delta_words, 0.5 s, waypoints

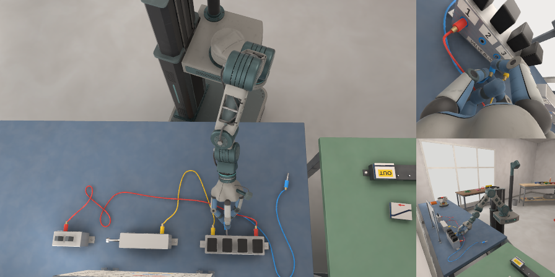R 7 1255 96, -1 62 -79, -100 0 1, 0, tips 0 0 158, 28 0 159, 0 13 157, 24 0 99. Base. Camera 1292, -5 95 30, 100 5 0

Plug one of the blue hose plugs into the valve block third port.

R left 1 down 2 near 14 tipaway 0t500504498i484500494m500491495r500500501 B500500500
